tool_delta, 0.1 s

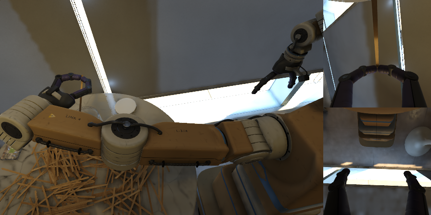R 417 562 510, 0 100 0, -98 0 -19, 126, tips 0 -74 146, 0 74 147. L -248 422 438, 33 19 92, -93 -9 36, 0, tips 0 9 130, 0 -8 131. Camera 728, -1 80 60, 100 1 0

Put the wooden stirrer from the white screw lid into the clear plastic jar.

R500500500 L506508483499485490499t500496497i500506496
